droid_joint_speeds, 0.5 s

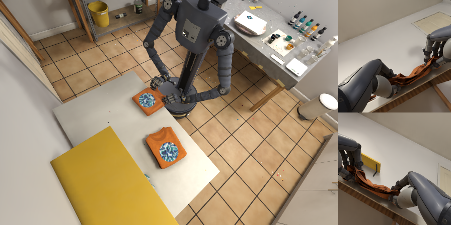R joints 28 16 -104 76 -86 -96 124, 444 -7 11, 97 12 -23, 23 3 97, 1, tips 17 37 125, 22 53 127, 8 53 127, -13 47 122, -28 49 109. L joints 20 39 -82 79 -119 -71 160, 465 117 10, 83 -50 -23, -20 11 -97, 4, tips 14 -32 125, 21 -51 126, 2 -49 127, -13 -48 122, -28 -49 109. Torso joints 705. Base. Camera 1002 461 1040, -42 -21 -89, -65 74 13

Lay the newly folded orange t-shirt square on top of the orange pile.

[0.13, 0.21, 0.12, 0.64, 0.40, 0.24, -0.34, 1.00, 0.000, 0.000, 0.000, 0.000, 0.000, 0.000, 0.000, 0.000, 0.000, 0.000, 0.000, 0.000, 0.000, 0.000, 0.000, 0.04, 0.27, 0.12, 0.58, 0.43, 0.54, -0.24, 1.00, 0.000, 0.000, 0.000, 0.000, 0.000, 0.000, 0.000, 0.000, 0.000, 0.000, 0.000, 0.000, 0.000, 0.000, 0.000, 0.000, 0.000, 0.000, 0.000]
